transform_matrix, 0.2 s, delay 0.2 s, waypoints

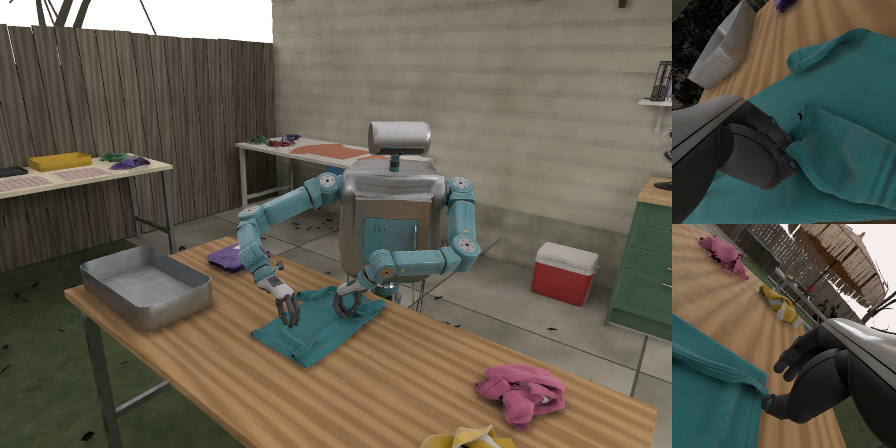R 600 -301 888, 25 24 -94, 67 66 34, 29, tips 15 25 124, 21 68 125, 4 69 125. L 444 -139 830, 0 0 -100, 19 98 0, 1, tips 16 -41 122, 21 -56 124, 4 -58 124. Base. Camera 1657 -106 1576, -94 -6 -34, -7 100 2
right matrix: -0.698 0.672 0.248 0.600 0.716 0.656 0.239 -0.301 -0.002 0.344 -0.939 0.888; gripper: 0.029; thumb: 0.015 0.025 0.124; index: 0.021 0.068 0.125; middle: 0.004 0.069 0.125
left matrix: -0.982 0.191 -0.001 0.444 0.191 0.982 0.001 -0.139 0.001 0.001 -1.000 0.830; gripper: 0.001; thumb: 0.016 -0.041 0.122; index: 0.021 -0.056 0.124; middle: 0.004 -0.058 0.124
base: 0.000 0.000 0.000

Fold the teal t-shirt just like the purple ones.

right matrix: -0.698 0.672 0.248 0.601 0.716 0.656 0.239 -0.301 -0.002 0.344 -0.939 0.887; gripper: 0.028; thumb: 0.015 0.026 0.124
left matrix: -0.982 0.191 -0.001 0.443 0.191 0.982 0.001 -0.139 0.001 0.001 -1.000 0.829; gripper: 0.000; thumb: 0.016 -0.048 0.120; index: 0.021 -0.050 0.122; middle: 0.004 -0.055 0.124
